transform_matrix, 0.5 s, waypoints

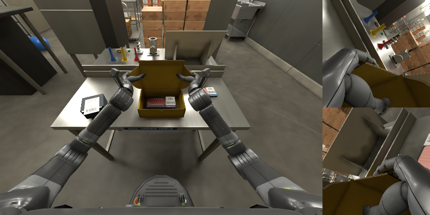R 613 -121 196, 79 60 -7, 58 -79 -21, 60, tips 15 10 124, 21 84 125, 4 85 125, -12 85 122, -29 85 110. L 612 123 197, 79 -61 -7, -58 -78 21, 60, tips 15 -9 124, 21 -85 125, 4 -84 125, -13 -85 122, -29 -87 108. Base. Head 0 47. Camera 97 0 527, 64 0 -76, 0 -100 0
right matrix: 0.183 0.578 0.795 0.613 -0.123 -0.789 0.602 -0.121 0.975 -0.208 -0.074 0.196; gripper: 0.060; thumb: 0.015 0.010 0.124; index: 0.021 0.084 0.125; middle: 0.004 0.085 0.125; ring: -0.012 0.085 0.122; little: -0.029 0.085 0.110
left matrix: 0.181 -0.584 0.791 0.612 0.125 -0.784 -0.608 0.123 0.976 0.209 -0.069 0.197; gripper: 0.060; thumb: 0.015 -0.009 0.124; index: 0.021 -0.085 0.125; middle: 0.004 -0.084 0.125; ring: -0.013 -0.085 0.122; little: -0.029 -0.087 0.108
base: 0.000 0.000 0.000
head: -0.001 0.819

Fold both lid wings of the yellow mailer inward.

right matrix: 0.395 0.707 0.587 0.629 -0.066 -0.615 0.786 -0.154 0.916 -0.349 -0.196 0.219; little: -0.027 0.087 0.109
left matrix: 0.394 -0.712 0.581 0.629 0.068 -0.608 -0.791 0.155 0.917 0.351 -0.191 0.220; index: 0.021 -0.084 0.125; middle: 0.004 -0.085 0.125; ring: -0.013 -0.084 0.122; little: -0.028 -0.084 0.110
head: 0.001 0.817
